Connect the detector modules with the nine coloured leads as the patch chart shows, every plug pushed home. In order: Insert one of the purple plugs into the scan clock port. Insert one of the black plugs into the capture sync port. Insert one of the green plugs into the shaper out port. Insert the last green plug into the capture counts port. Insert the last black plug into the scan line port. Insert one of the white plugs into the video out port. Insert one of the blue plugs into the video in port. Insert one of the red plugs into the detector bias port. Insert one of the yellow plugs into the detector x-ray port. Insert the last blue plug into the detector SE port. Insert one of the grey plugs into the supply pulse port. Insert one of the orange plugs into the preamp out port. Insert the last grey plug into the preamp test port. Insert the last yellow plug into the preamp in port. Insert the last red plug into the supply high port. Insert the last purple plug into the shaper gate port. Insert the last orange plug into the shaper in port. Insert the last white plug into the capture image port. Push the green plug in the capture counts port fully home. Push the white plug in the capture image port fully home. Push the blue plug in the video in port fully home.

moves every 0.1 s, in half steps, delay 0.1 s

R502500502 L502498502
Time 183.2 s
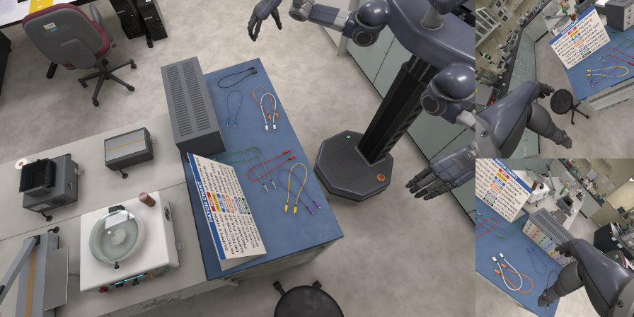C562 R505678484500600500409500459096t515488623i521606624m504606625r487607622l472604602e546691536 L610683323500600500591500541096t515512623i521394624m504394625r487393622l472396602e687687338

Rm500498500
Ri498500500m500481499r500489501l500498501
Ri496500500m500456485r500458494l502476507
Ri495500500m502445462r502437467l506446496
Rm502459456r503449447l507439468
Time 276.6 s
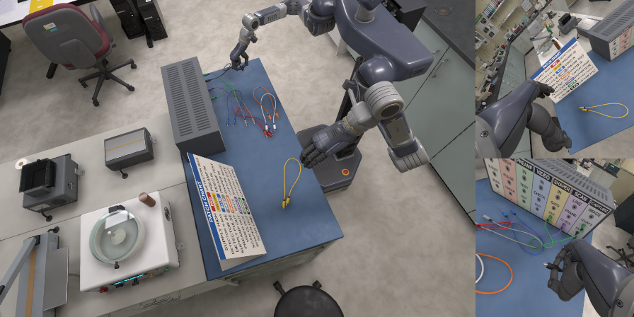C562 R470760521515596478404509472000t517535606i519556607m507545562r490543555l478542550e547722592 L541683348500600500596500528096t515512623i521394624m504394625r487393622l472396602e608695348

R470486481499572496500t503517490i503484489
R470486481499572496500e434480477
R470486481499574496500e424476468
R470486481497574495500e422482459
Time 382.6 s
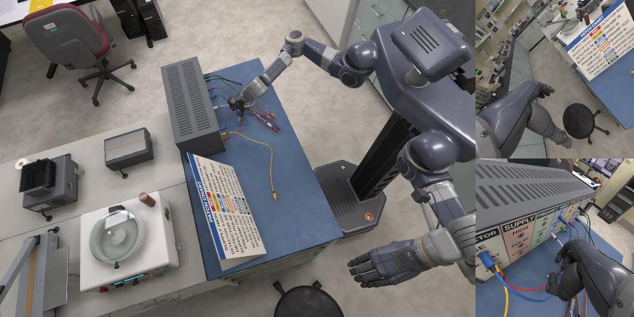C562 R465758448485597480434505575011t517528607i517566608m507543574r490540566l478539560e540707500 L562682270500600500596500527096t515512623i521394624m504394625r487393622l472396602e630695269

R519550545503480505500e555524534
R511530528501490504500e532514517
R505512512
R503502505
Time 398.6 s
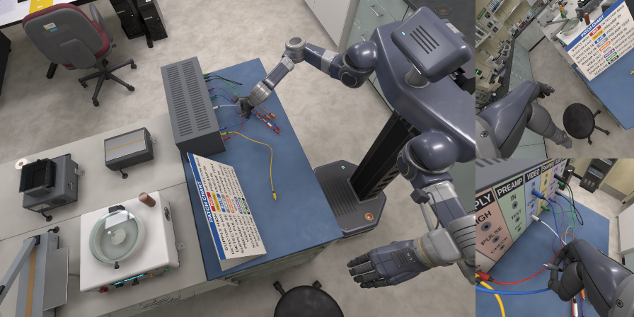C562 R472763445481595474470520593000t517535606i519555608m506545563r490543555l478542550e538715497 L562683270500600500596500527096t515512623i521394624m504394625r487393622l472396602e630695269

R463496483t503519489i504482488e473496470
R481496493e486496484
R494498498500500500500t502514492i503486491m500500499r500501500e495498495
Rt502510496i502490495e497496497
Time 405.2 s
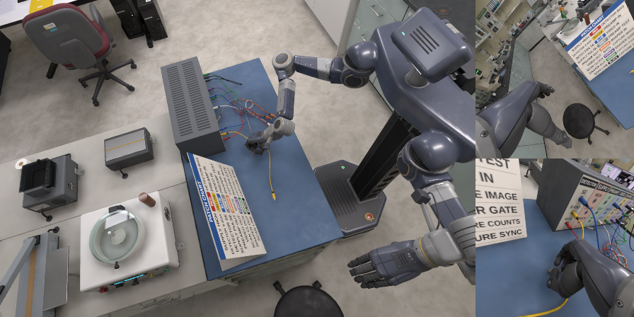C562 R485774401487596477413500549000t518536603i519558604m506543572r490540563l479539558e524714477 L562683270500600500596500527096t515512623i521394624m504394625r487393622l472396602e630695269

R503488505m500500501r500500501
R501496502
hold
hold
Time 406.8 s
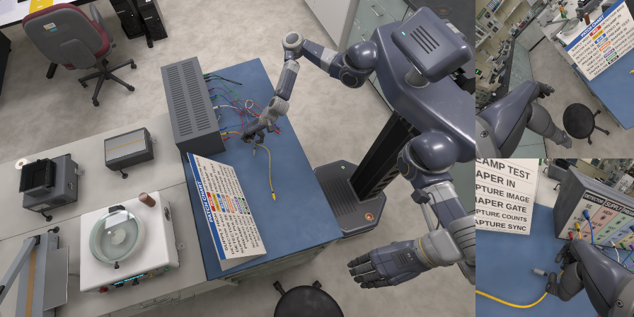C562 R484770410497596474401500511011t518528607i517566608m506543574r490540566l479539560e535707495 L562683270500600500596500527096t515512623i521394624m504394625r487393622l472396602e630695269

R502526484523500498500
R502536478528500497500
R501540482526500497500e459502441
R502538486e475508457
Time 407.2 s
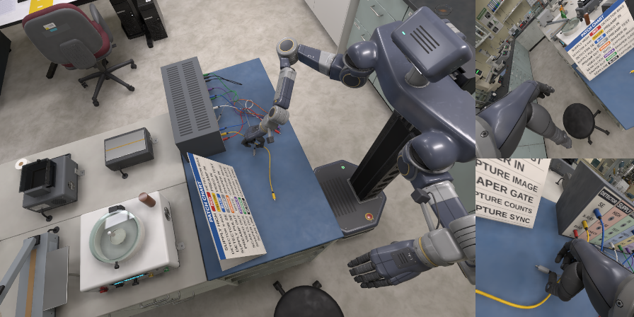C562 R484777407499599490401500511011t518528607i517566608m506543574r490540566l479539560e529707487 L562683270500600500596500527096t515512623i521394624m504394625r487393622l472396602e630695269

R502530494
R502518501
R501512502
R502506501500500500500
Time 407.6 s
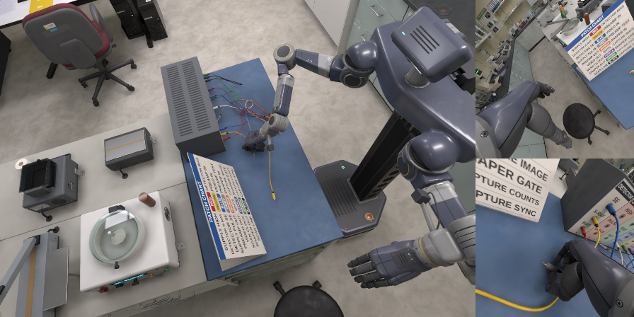C562 R484782406499600493401500511011t518528607i517566608m506543574r490540566l479539560e525709482 L562683270500600500596500527096t515512623i521394624m504394625r487393622l472396602e630695269

hold
hold
Rt500504500i501496500
Rt500505500i501495500
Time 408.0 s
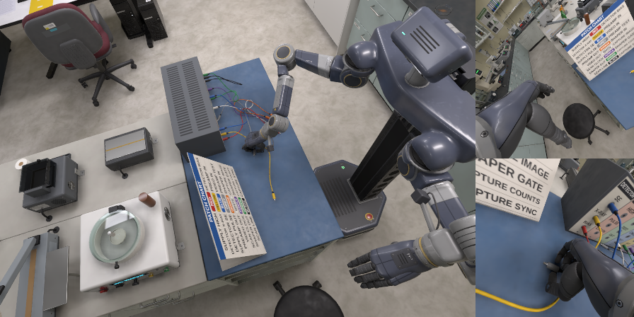C562 R484783406499600493401500511011t518528607i517566608m506543574r490540566l479539560e525710481 L562683270500600500596500527096t515512623i521394624m504394625r487393622l472396602e630695269

Ri501495500
Ri500495500
Ri500495500
Rt500501500i500495500
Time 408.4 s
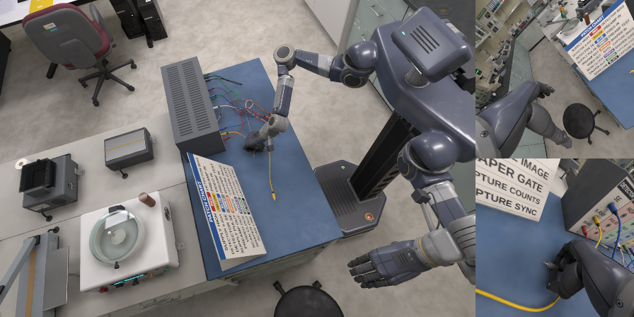C562 R484783406499600493401500511003t518533607i518560608m506543574r490540566l479539560e525710481 L562683270500600500596500527096t515512623i521394624m504394625r487393622l472396602e630695269

Ri500499500
Rt500505496i501494496m500500499r500500499l500500499
Rt502512493i503488492m500500497r500500497l501500497
Rt502517490i503484489
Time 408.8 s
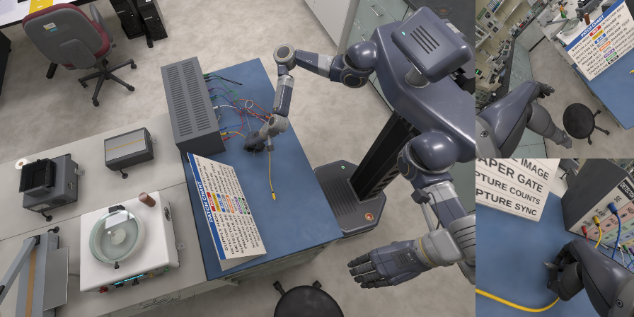C562 R484783406499600493401500511001t517534606i519557607m506543574r491540565l479539559e525710481 L562683270500600500596500527096t515512623i521394624m504394625r487393622l472396602e630695269

Rt502515491m500500497r500500497l501501497
Rt503517491i499485491m500500497r500500497l501500497
Rm500500497
Rm500500497r499500497l500500498
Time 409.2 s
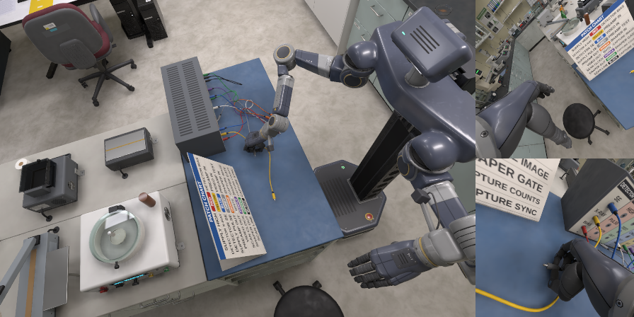C562 R484783406499600493401500511000t517536605i520556607m506544570r491540561l480539555e525710481 L562683270500600500596500527096t515512623i521394624m504394625r487393622l472396602e630695269

Rm500500497r499500497l500500498
R502498501
R504494495496498501500i503484490m500500497r500501498l500501498
R508488488491496502500
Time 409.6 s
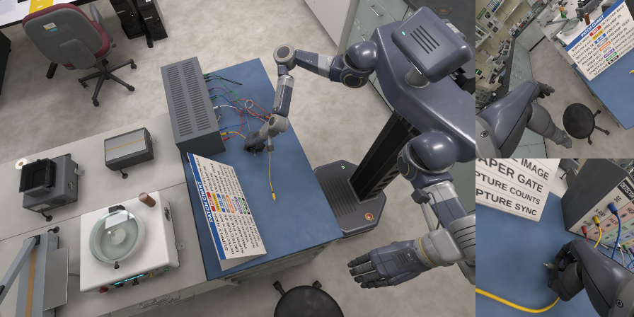C562 R484783406499600493401500511000t517535606i519556607m506544566r490540558l479539553e525710481 L562683270500600500596500527096t515512623i521394624m504394625r487393622l472396602e630695269

R512482479483494501500
R514476471479490502500m500501498r500501499l500501499
R520476458479486502500e506502510
R525478447484484499500
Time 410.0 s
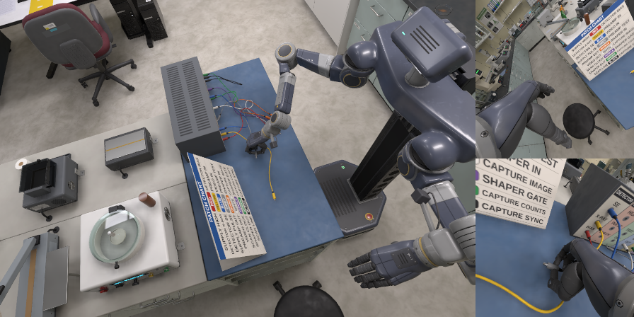C562 R486779399499598480400500505000t517535606i519556607m506544564r490541557l478541551e527711484 L562683270500600500596500527096t515512623i521394624m504394625r487393622l472396602e630695269

R532480438490480499500r500501499l500501499
R534484433496478501500e479498463
R537486429500478500500e474494453
R536486431500480500500e475494449
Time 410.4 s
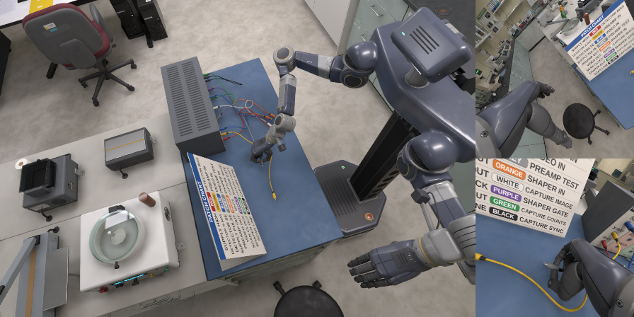C562 R493775385502597475401500489000t517535606i519556607m506545563r490542556l478542551e525711480 L562683270500600500596500527096t515512623i521394624m504394625r487393622l472396602e630695269

R537486436500484500500e478498452
R538486440498488499500e482504447
R539488442498492499500e482502445
R541490445500494500500e483500443
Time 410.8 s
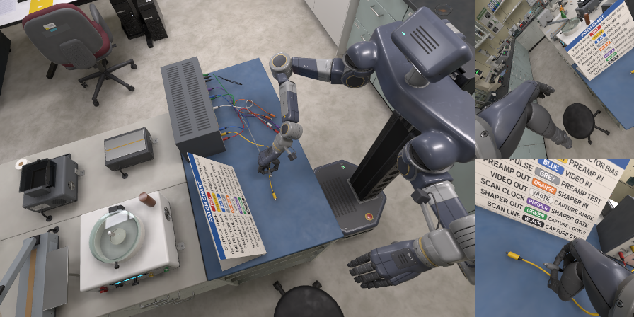C562 R501772371506597475402500479000t517535606i519556607m506545563r490542556l478542550e520711469 L562683270500600500596500527096t515512623i521394624m504394625r487393622l472396602e630695269

R541488445500496500500e485502442
R540488447500496500500e488500438
R539490449500494500500e491500443
R536490452e494502448
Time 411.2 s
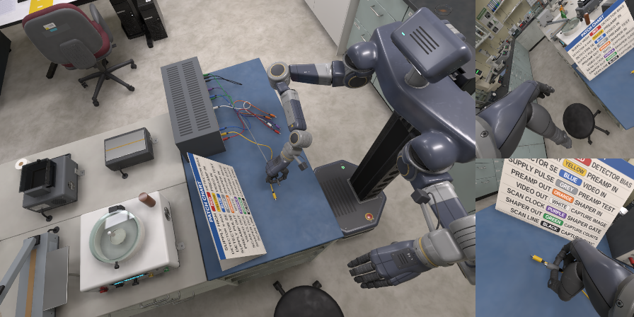C562 R510770359507597476403500475000t517535606i519556607m506545563r490542556l478542550e517711456 L562683270500600500596500527096t515512623i521394624m504394625r487393622l472396602e630695269

R527490462498496501500e497502458
R520494472
R515496485
hold
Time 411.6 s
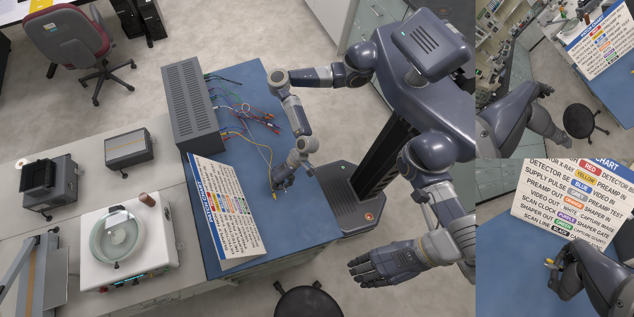C562 R515768351507597475404500472000t517535606i519556607m506545563r490542556l478542550e516711447 L562683270500600500596500527096t515512623i521394624m504394625r487393622l472396602e630695269

R501498504500500500500
hold
hold
hold
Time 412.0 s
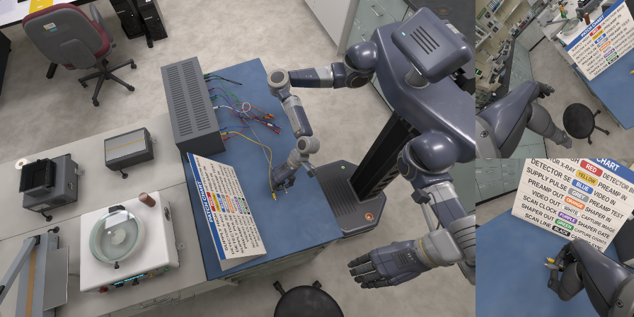C562 R515768351507597475404500472000t517535606i519556607m506545563r490542556l478542550e516711447 L562683270500600500596500527096t515512623i521394624m504394625r487393622l472396602e630695269

hold
hold
R502490501
R503478497
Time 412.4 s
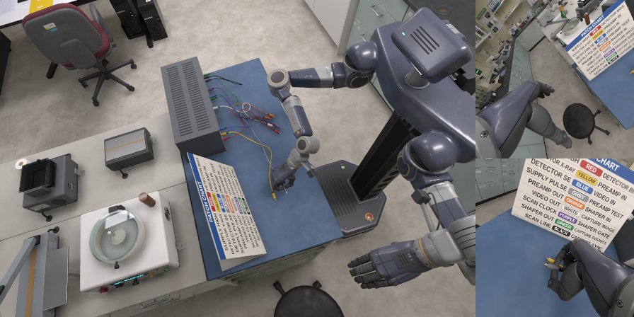C562 R515768351507597475404500472000t517535606i519556607m506545563r490542556l478542550e516711447 L562683269500600500596500527096t515512623i521394624m504394625r487393622l472396602e630695269

R504460493t504517490i503485491r499501500
R507446491e497470489
R509438490e498464485
R510434488e498466485
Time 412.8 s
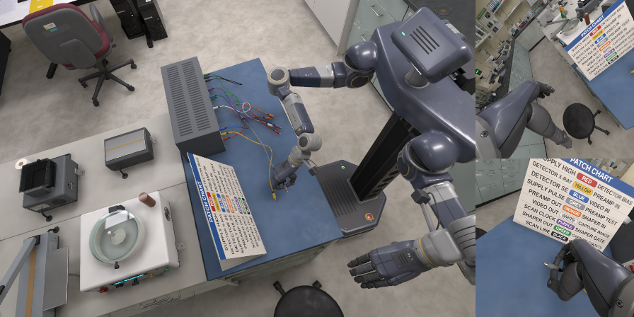C562 R516759349507597475404500473000t518535606i519556607m506545563r490543556l478542550e515707445 L562683270500600500596500527096t515512623i521394624m504394625r487393622l472396602e630695269

R508434488e499464481 Le500502500
R508434488e501464482
R508436488
R507442491
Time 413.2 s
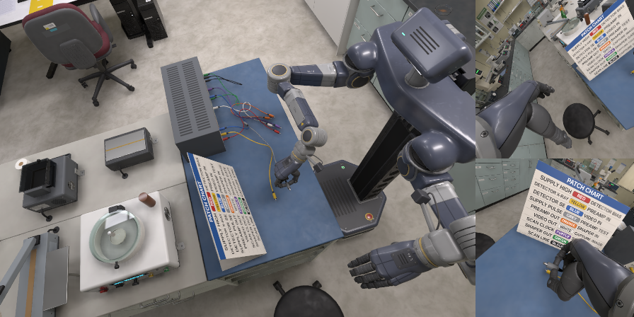C562 R517745346507597475404500473000t518535606i519556607m506545563r490543556l478542550e515699442 L562683270500600500596500527096t515512623i521394624m504394625r487393622l472396602e630695269

R506454493
R505470497
R504486501
hold
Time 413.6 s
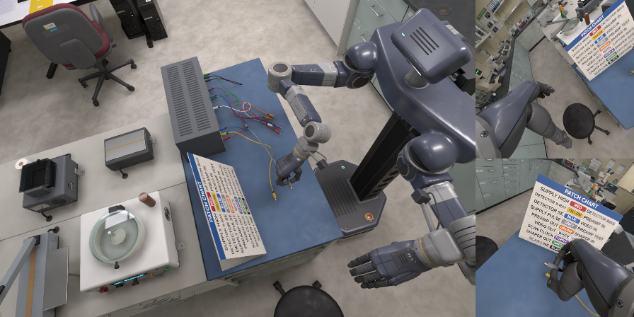C562 R518736344507597475404500473000t518535606i519556607m506545563r490543556l478542550e516695439 L562683270500600500596500527096t515512623i521394624m504394625r487393622l472396602e630695269

hold
hold
hold
hold
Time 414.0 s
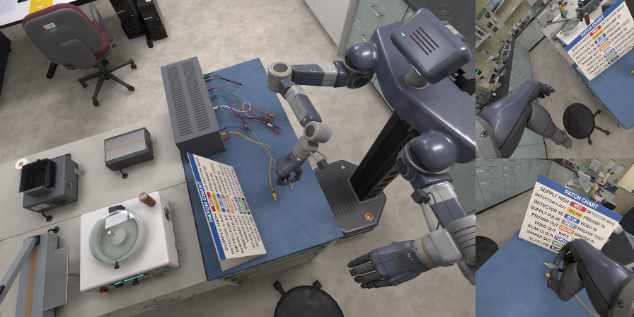C562 R518736344507597475404500472000t518535606i519556607m506545563r490543556l478542550e516694439 L562683270500600500596500527096t515512623i521394624m504394625r487393622l472396602e630695269

hold
hold
hold
hold
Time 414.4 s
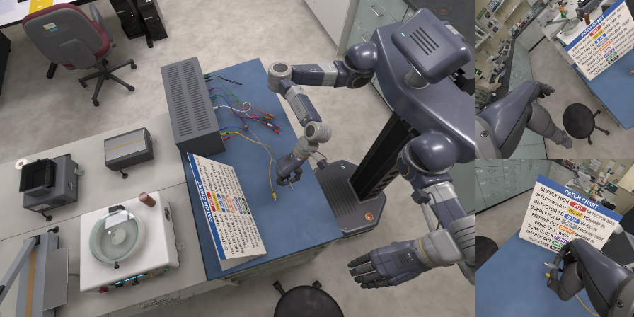C562 R518736344507597475404500472000t518535606i519556607m506545563r490543556l478542550e516695439 L562683270500600500596500527096t515512623i521394624m504394625r487393622l472396602e630695269

R508492500
R517484499
R528474497e504476485
R538464498e505470481
R545458496
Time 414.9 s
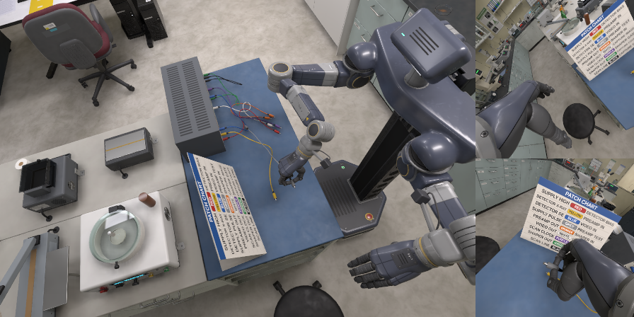C562 R521733343507597475404500472000t518535606i519556607m506545563r490543556l478542550e516692437 L562683270500600500596500527096t515512623i521394624m504394625r487393622l472396602e630695269

R549456495i503484490
R549454495
R549456495
R547458497
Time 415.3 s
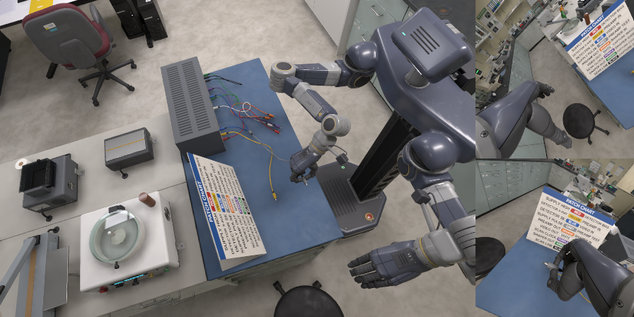C562 R531723342507597475404499473000t518535606i519556607m506545563r490543556l478542550e518686431 L562683270500600500596500527096t515512623i521394624m504394625r487393622l472396602e630695269

R540460497501498498500
R530472498e512478480
R521482500
R510490501
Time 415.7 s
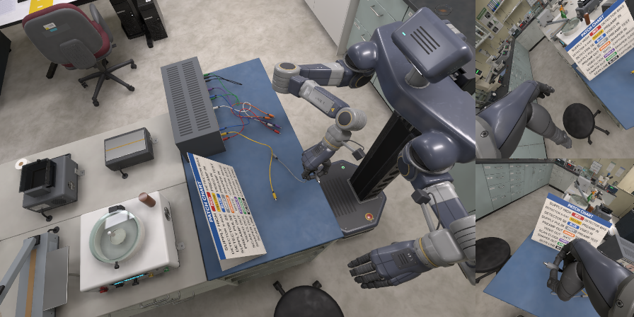C562 R540716341508597475404500472000t519535606i519556607m506545563r490543556l478542550e520681426 L562683270500600500596500527096t515512623i521394624m504394625r487393622l472396602e630695269

hold
hold
hold
hold
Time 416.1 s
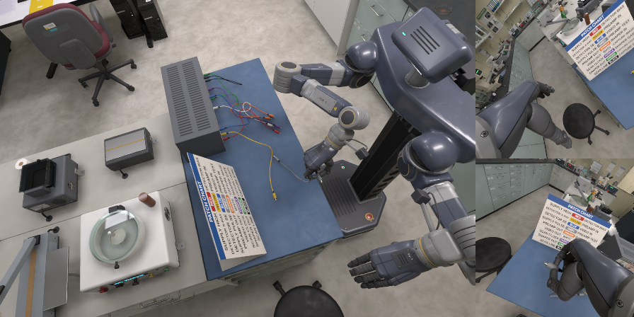C562 R541714340508597475404500472000t519535606i519556607m506545563r490543556l478542550e521680425 L562683270500600500596500527096t515512623i521394624m504394625r487393622l472396602e630695269

hold
hold
hold
hold
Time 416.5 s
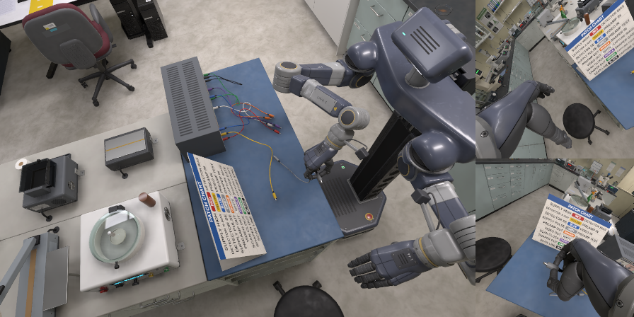C562 R541715340508597475404500472000t519535606i519556607m506545563r490543556l478542550e521680425 L562683270500600500596500527096t515512623i521394624m504394625r487393622l472396602e630695269

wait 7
R494502515500504500500
R484508529500510500500
R467516549501518498500
R451522569501526496500e486512558
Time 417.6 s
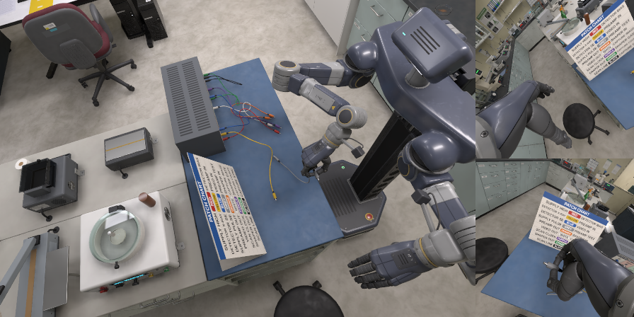C562 R538716344507597475403501477000t519535606i519556607m506545563r490543556l478542550e520681427 L562683269500600500596500527096t515512623i521394624m504394625r487393622l472396602e630695269

R441526585501534496500e486514571
R434530596502542494500e490510578
R430532599500548494500e500492587
R430534601500550494500e506490589
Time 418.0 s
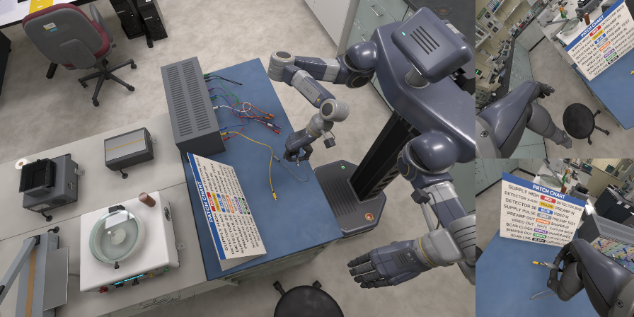C562 R524722363504596474400505505000t519535606i519556607m506545563r490543556l478542550e517684442 L562683270500600500596500527096t515512623i521394624m504394625r487393622l472396602e630695269

R429532603500548494500e510504584
R427532602500548494500e516496582
R428534600499550496500e520494576
R428532600497550495500e520508568
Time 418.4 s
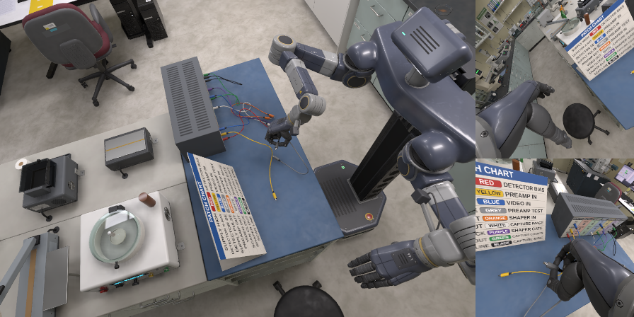C562 R508730385498596473409510541000t519535606i519556607m506545563r490543556l478542550e520683462 L562683270500600500596500527096t515512623i521394624m504394625r487393622l472396602e630695269

R428532600497548495500e519520564
R428534600497548495500e520520560
R428534600497550497500e520522554
R430534601497550497500e519524545
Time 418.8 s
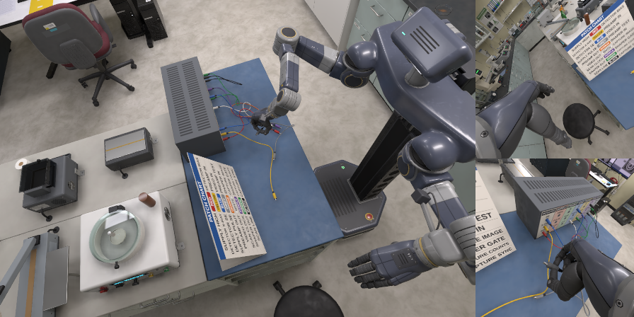C562 R491738406492596472431515571000t519535606i519556607m506545563r490543556l478542550e524686477 L562683270500600500596500527096t515512623i521394624m504394625r487393622l472396602e630695269

R432534601495548496500e520524541
R433536597494546498500e516524532
R440542589496540499500e512528524
R449550577498530499500e508532517
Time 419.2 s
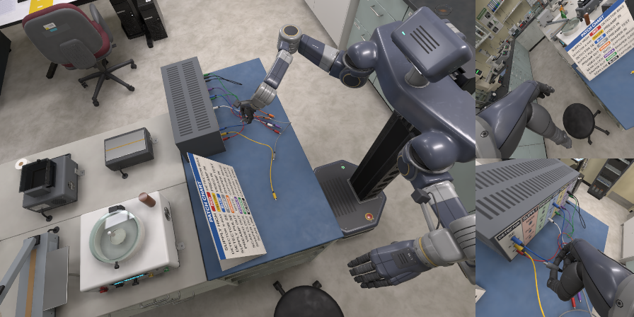C562 R476746428484595472461520590000t519535606i519556607m506545563r490543556l478542550e529691486 L562683270500600500596500527096t515512623i521394624m504394625r487393622l472396602e630695269

R458560559498518499500e504534509
R465562544499508502500e502544507
R475550530
R486532519500502500500
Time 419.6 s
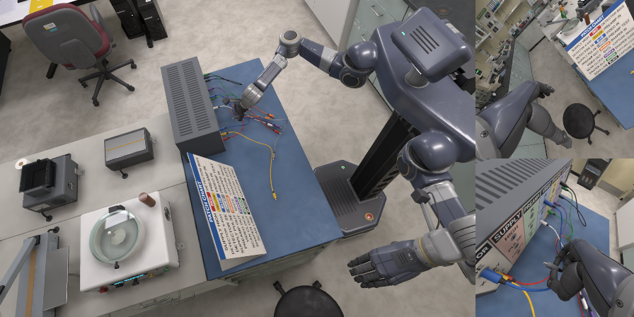C562 R466759440481595474472521594000t519535606i519556607m506545563r490543556l478542550e530699490 L562683270500600500596500527096t515512623i521394624m504394625r487393622l472396602e630695269

R495514509
hold
hold
hold
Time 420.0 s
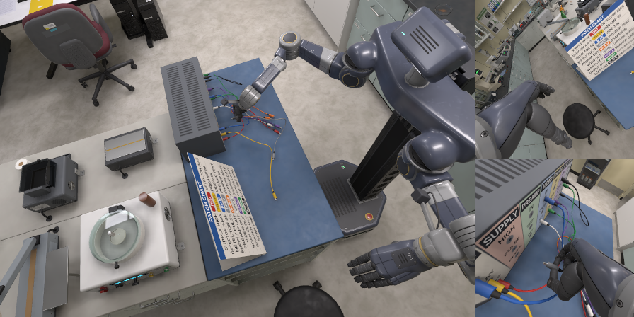C562 R465762442481595474473521594000t519535606i519556607m506545563r490543556l478542550e531702490 L562683270500600500596500527096t515512623i521394624m504394625r487393622l472396602e630695269

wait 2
R502498501
Rt502516491i503484489
hold
R502498501
hold
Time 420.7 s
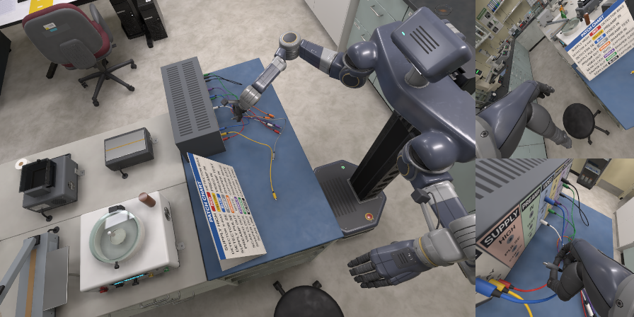C562 R465762441481595474473521594000t519535606i519556607m506545563r490543556l478542550e530702490 L562683270500600500596500527096t515512623i521394624m504394625r487393622l472396602e630695269

hold
R490500497
R477502493500502500500
R463504490501504498500
